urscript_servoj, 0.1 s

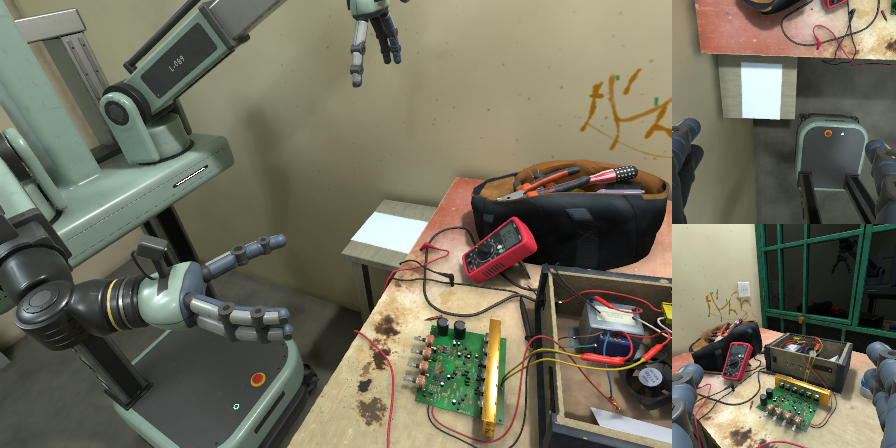R joints 12 79 22 93 -53 -13, 659 -103 1002, 76 65 -7, 65 -76 3, 126, tips 0 -75 146, 12 74 147, -12 74 147. L joints 21 115 182 0 -114 69, 562 366 1112, 0 0 -100, 0 -100 0, 126, tips 0 75 145, 12 -74 147, -12 -74 147. Torso joints 595. Camera 933 -313 1288, -52 64 -56, 83 53 -17
servoj([0.2136, 1.3766, 0.022, 1.6301, -0.9236, -0.2205]) # right
rq_move(0) # right
set_thumb([0.000, -0.075, 0.146]) # right
set_index([0.012, 0.074, 0.147]) # right
set_middle([-0.012, 0.074, 0.147]) # right
servoj([0.3652, 2.0015, 0.182, -0.0010, -1.9982, 1.2057]) # left
rq_move(0) # left
set_thumb([0.000, 0.075, 0.145]) # left
set_index([0.012, -0.074, 0.147]) # left
set_middle([-0.012, -0.074, 0.147]) # left
set_torso([0.595])

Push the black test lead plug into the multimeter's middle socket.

servoj([0.2154, 1.3765, 0.023, 1.6297, -0.9253, -0.2202]) # right
set_torso([0.569])
